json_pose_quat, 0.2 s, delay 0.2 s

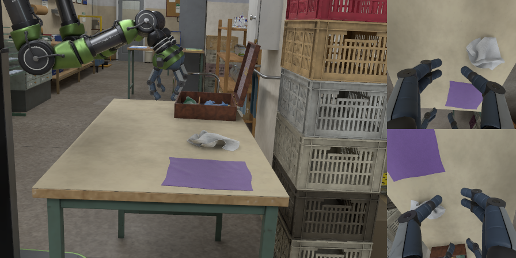R 561 -91 1053, 0 0 -100, -100 7 0, 35, tips 0 -27 146, 12 26 146, -12 25 146. L 560 72 1055, 0 0 -100, 100 9 0, 36, tips 0 27 145, 12 -27 147, -12 -26 146. Base. Camera 716 -1437 1286, -4 97 -25, 100 6 5
{"right": {"position": [0.561, -0.091, 1.053], "rotation": [0.002, 0.681, -0.732, -0.001], "gripper": 0.035, "thumb": [0.000, -0.027, 0.146], "index": [0.012, 0.026, 0.146], "middle": [-0.012, 0.025, 0.146]}, "left": {"position": [0.560, 0.072, 1.055], "rotation": [0.002, -0.675, -0.738, 0.000], "gripper": 0.036, "thumb": [0.000, 0.027, 0.145], "index": [0.012, -0.027, 0.147], "middle": [-0.012, -0.026, 0.146]}, "base": [0.000, 0.000, 0.000]}

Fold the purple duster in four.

{"right": {"position": [0.562, -0.091, 1.052], "rotation": [0.003, 0.681, -0.732, 0.000], "thumb": [0.000, -0.027, 0.145], "index": [0.012, 0.025, 0.146], "middle": [-0.012, 0.025, 0.147]}, "left": {"position": [0.561, 0.072, 1.054], "rotation": [0.002, -0.675, -0.738, 0.001], "gripper": 0.035, "index": [0.012, -0.026, 0.147]}, "base": [-0.035, -0.045, 0.005]}
